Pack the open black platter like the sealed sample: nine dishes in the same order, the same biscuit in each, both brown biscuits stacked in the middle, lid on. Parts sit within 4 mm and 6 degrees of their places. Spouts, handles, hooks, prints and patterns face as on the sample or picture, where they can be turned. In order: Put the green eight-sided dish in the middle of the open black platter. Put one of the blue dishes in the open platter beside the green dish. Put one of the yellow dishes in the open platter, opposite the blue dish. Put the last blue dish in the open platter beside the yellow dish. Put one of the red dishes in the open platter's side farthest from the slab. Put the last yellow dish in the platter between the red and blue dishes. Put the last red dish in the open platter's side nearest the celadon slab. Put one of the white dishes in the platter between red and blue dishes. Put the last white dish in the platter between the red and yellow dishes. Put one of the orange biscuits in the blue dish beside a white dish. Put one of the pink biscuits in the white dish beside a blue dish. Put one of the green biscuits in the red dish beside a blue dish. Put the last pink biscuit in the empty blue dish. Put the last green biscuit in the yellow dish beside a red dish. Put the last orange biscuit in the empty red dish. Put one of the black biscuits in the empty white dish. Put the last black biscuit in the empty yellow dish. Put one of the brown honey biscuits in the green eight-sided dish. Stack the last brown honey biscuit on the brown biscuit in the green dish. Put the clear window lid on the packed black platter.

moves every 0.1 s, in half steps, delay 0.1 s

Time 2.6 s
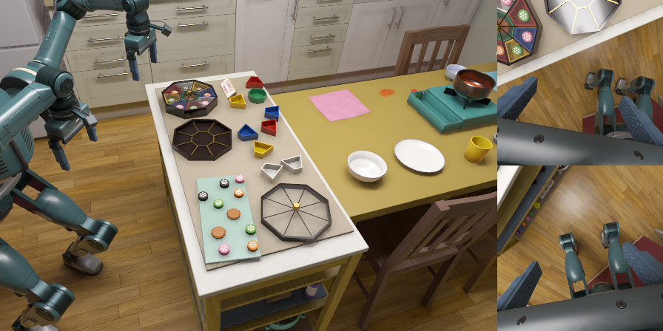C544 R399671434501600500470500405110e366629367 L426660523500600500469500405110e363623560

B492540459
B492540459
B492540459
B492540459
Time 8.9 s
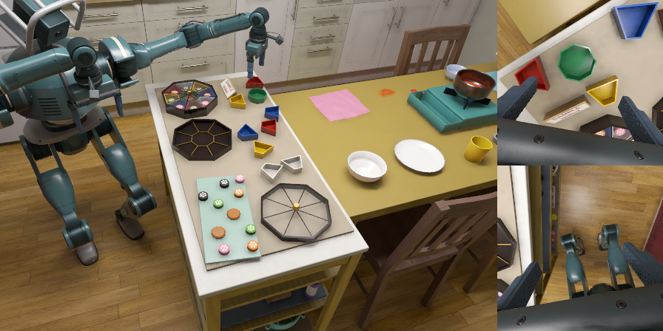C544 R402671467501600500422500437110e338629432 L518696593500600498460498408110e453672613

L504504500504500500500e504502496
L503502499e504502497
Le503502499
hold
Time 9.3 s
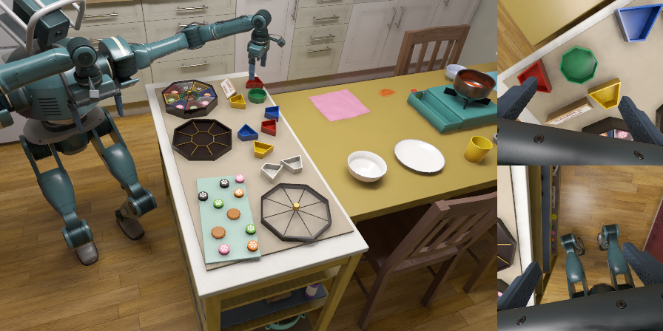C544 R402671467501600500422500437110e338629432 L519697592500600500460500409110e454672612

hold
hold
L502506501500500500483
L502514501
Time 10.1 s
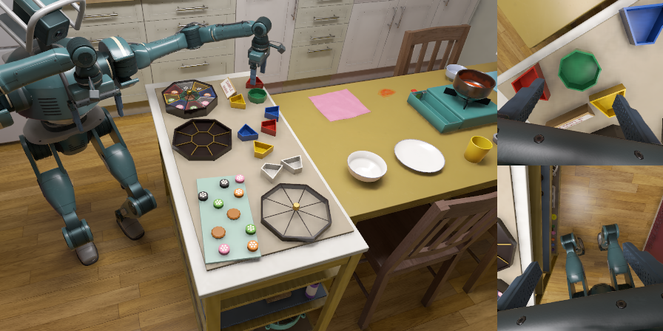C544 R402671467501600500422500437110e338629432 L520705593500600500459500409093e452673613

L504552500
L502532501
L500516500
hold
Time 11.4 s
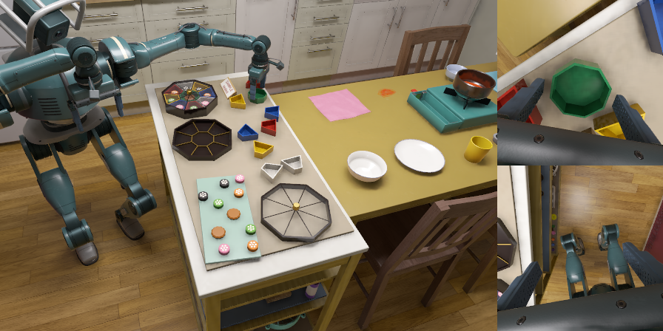C544 R402671467501600500422500437110e338629432 L521723593500600499458499409093e450673616

L500512500
hold
hold
L500500500500500500479
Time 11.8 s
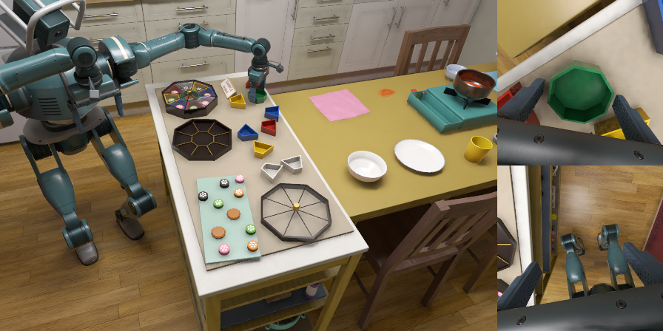C544 R402671467501600500422500437110e338629432 L521725593500600499458499409093e450673616

hold
hold
hold
hold
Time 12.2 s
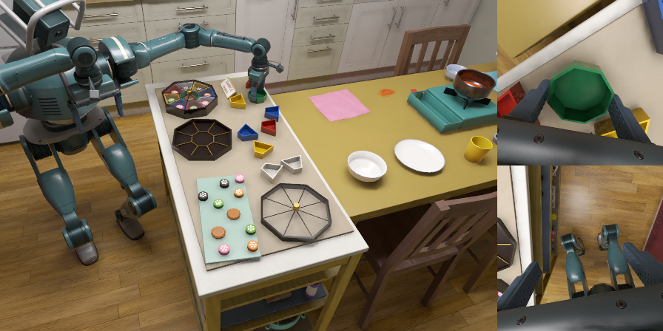C544 R402671467501600500422500437110e338629432 L521725593500600499458499409077e450673616

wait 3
L500488500
L500474500
L500460500
L499454497
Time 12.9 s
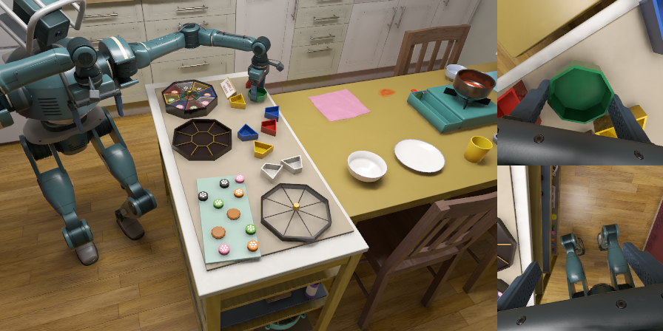C544 R402671467501600500422500437110e338629432 L521722593500600499458499409076e450673616

L495456493e505506498
L488466483500496500500
L469480455500492500500
L449494427500486500500
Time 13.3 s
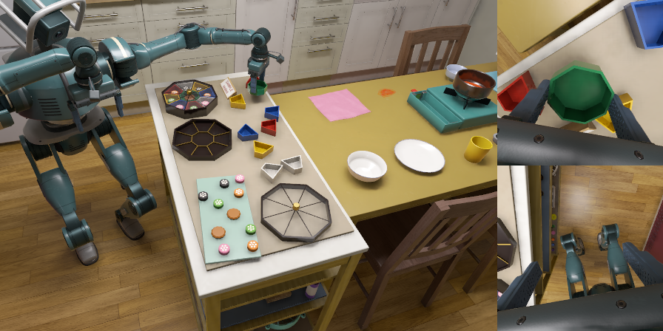C544 R402671467500600500422500437110e338630432 L519713590500600499460500408076e450673616

L433500406500482500500
L424500392499478502500
L419500385499478502500
L417502384499478502500
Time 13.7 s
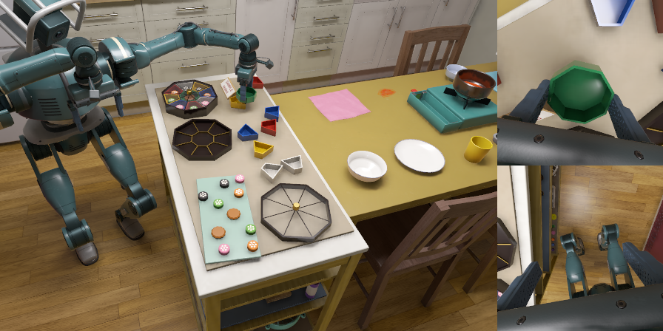C544 R402671467500600500422500437110e338630432 L507712572501600500471500404076e448673617

L416502382499478502500
L418504383497478501500
L419506385497478501500
L420508388498478504500
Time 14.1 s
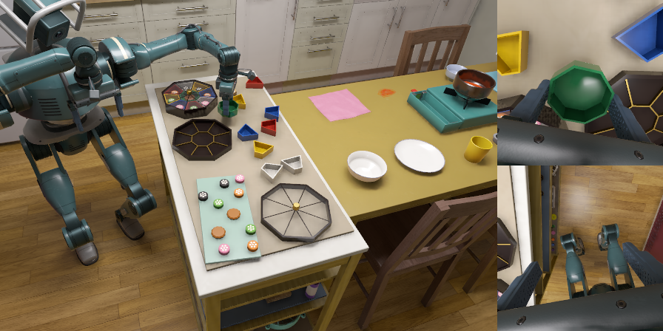C544 R402671467500600500422500437110e338630433 L487713545501600500489500401076e456673609

L428512399499480502500
L439514416499484502500e538498443
Re498494499 L453512434497488501500e529492452
L466510452497490501500
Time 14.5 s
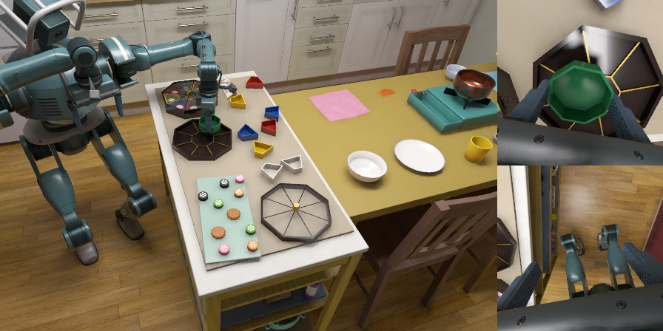C544 R403671467500600499422500437110e338629432 L474715526500600500501500400076e463673599

L480506470
L489504486500498500500
hold
hold
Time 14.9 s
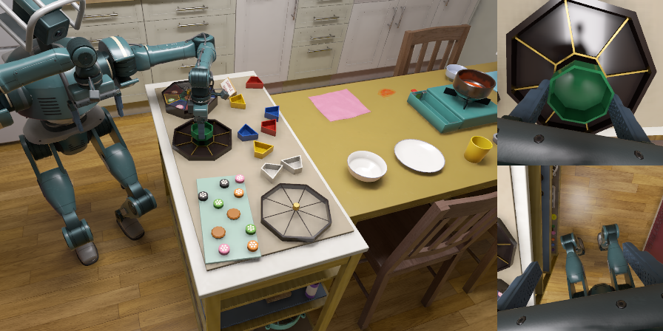C544 R402671467501600500422500437110e338629432 L469716519500600500506500400076e466672593

hold
L501502503
L503508504500502500500
L503516504
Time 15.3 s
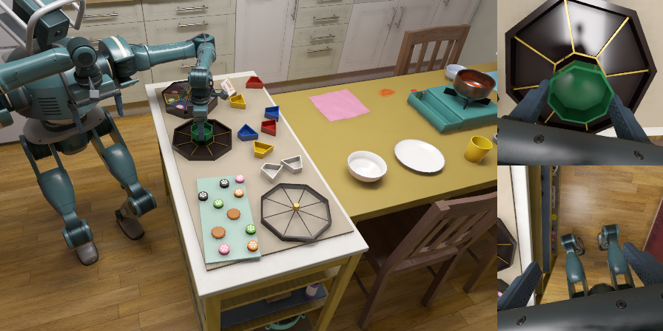C544 R402671467501600500422500437110e338629432 L469717519500600499506499400076e466672594

L503520504
L501518503
L499516502
L500514500
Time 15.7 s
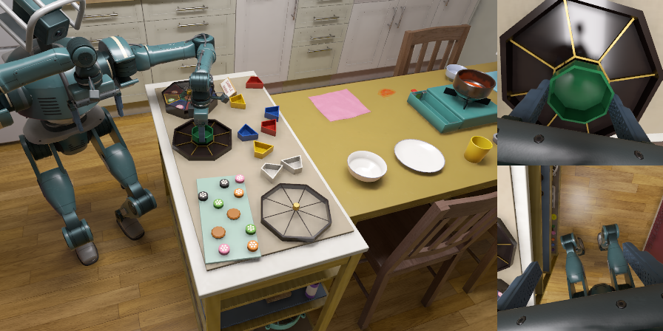C544 R402671467501600500422500437110e338629432 L469721520500600499505499400076e465673595

L500512500
L500508500
L500506500
hold
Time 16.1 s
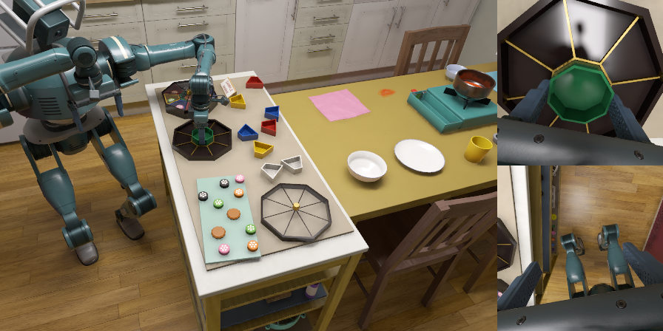C544 R402671467501600500422500437110e338629432 L469723520500600500505500400076e465673595

hold
L500500500
hold
L500500500500500500513
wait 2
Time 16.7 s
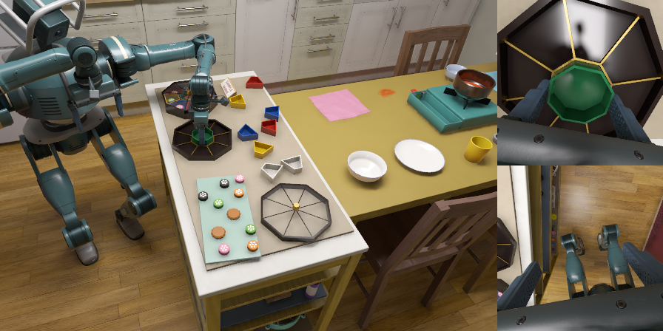C544 R402671467501600500422500437110e338629432 L469723520500600500505500400086e465673595

hold
L500498500
L500490500
L500478500
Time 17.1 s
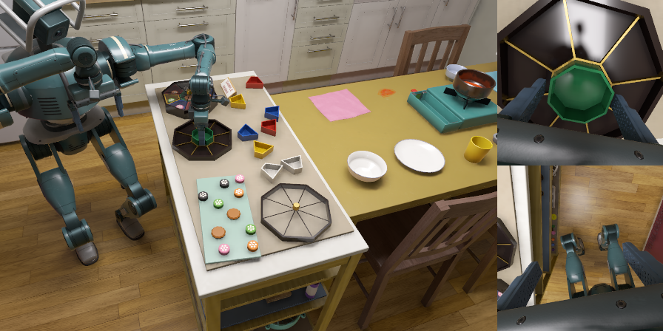C544 R402671467501600500422500437110e338629432 L469723520500600500505500400089e465673595

L500464500
L500458500
L507464504500496500500
L520476510500490500460
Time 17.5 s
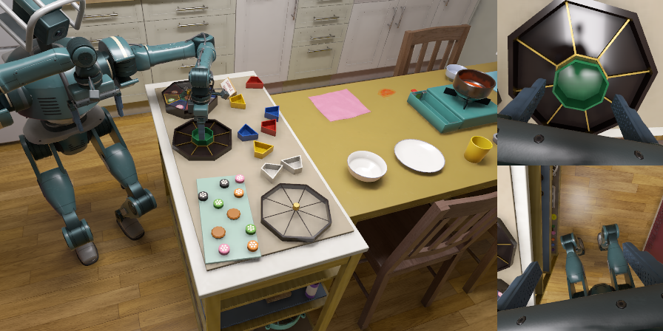C544 R402671467501600500422500437110e338629432 L469715520500600499505499400089e465672594

L546486528500474500460
L574496544500458500460
L598502558502446501460
L613502566502438501460
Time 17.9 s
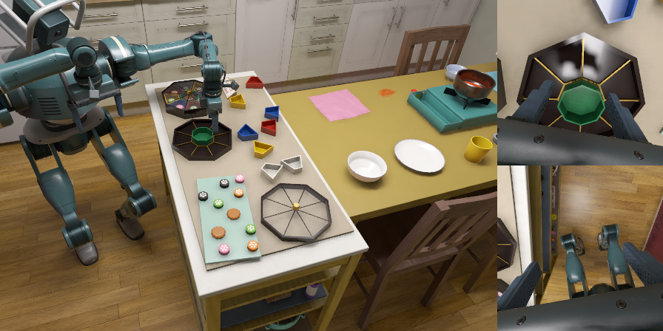C544 R402671467501600500422500437110e338629432 L485713529500600500534500406063e463672599

L616500567501434498460
L620500569501432498466
L620504569501434498500
L616508567501436498500
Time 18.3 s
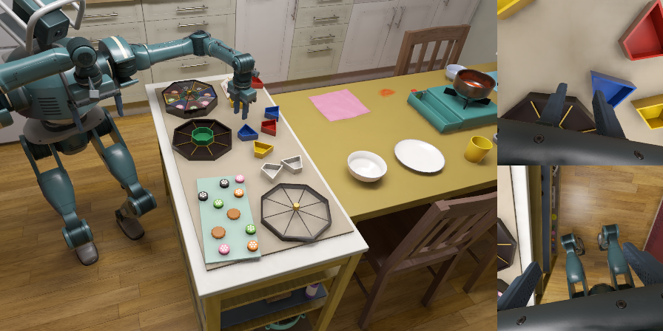C544 R402671467501600500422500437110e338629432 L507713542499600500571500429031e462672601

L616510567501434498500
Re499500502 L613512566501436498500e522494455
L601514558501444498500
L586510548502452496500
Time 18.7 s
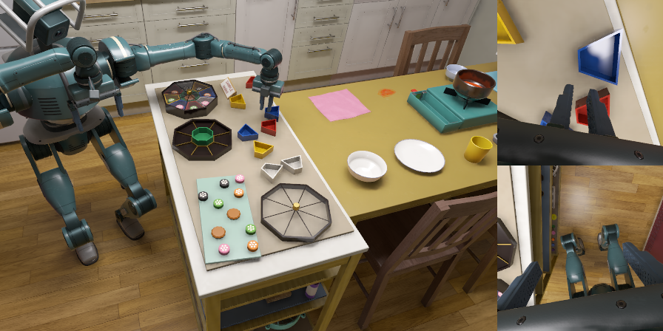C544 R402671467501600500422500437110e338629433 L533716558499600499597501474020e467672590

L558510531502468496500
L536506518501482498500
L517502506501492498500
hold
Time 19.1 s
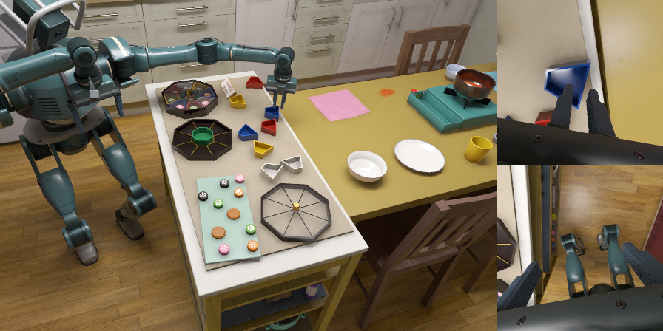C544 R402671467501600500422500437110e338629433 L542717562499600500600501491020e470671583

hold
hold
L502508501
L503518499
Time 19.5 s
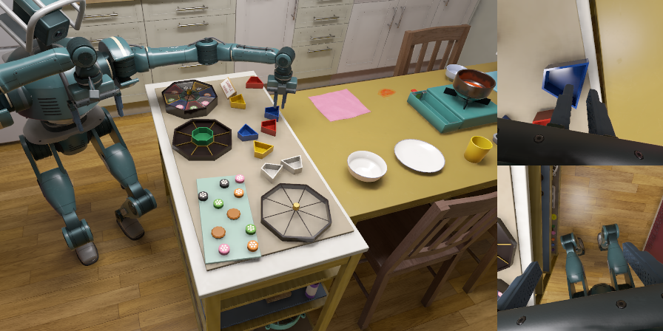C544 R402671467501600500422500437110e338629433 L542717562500600500600500491020e470671582

L503524499
L500526500
L500522500
L500516500
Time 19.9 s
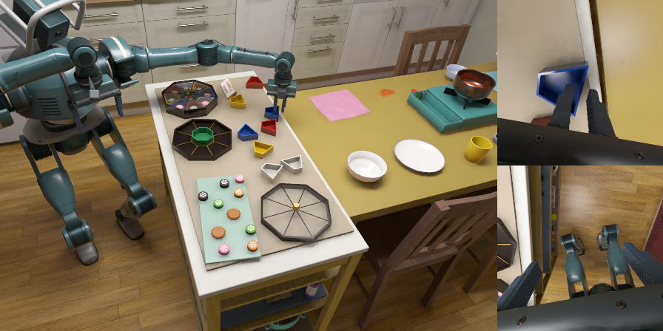C544 R402671467501600500422500437110e338629433 L542722562500600500600500491020e470673582

hold
hold
L500500500500500500480
hold
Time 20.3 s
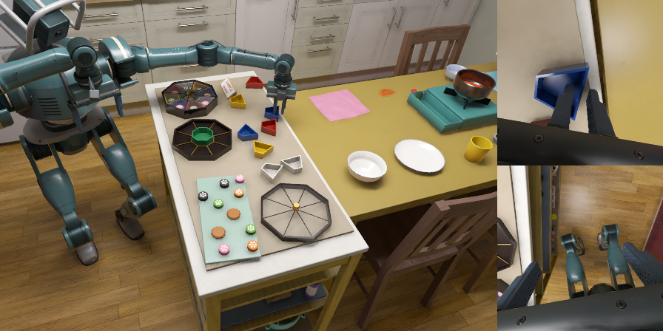C544 R402671467501600500422500437110e338629433 L543724562500600500600500491019e470674582

hold
hold
hold
hold
